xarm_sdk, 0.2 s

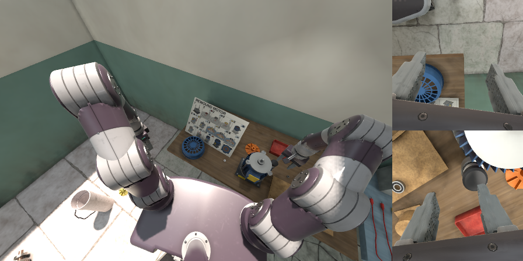R 403 -379 215, 1 -2 -100, 59 81 -1, 52. L 269 378 297, 0 0 -100, 47 88 0, 80. Base. Camera 11 19 914, 55 16 -82, 27 -96 0
right.set_servo_cartesian([402.8, -379.5, 214.7, -179.4, 1.1, 144.1])
right.set_gripper_position(467)
left.set_servo_cartesian([269.3, 377.9, 297.3, 179.8, 0.2, 151.9])
left.set_gripper_position(723)
base.move(0.0, 0.0, 0.0)

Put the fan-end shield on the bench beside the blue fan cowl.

right.set_servo_cartesian([395.0, -322.3, 238.5, -179.9, 0.2, 154.5])
left.set_servo_cartesian([269.4, 378.2, 297.3, 179.8, 0.2, 151.9])
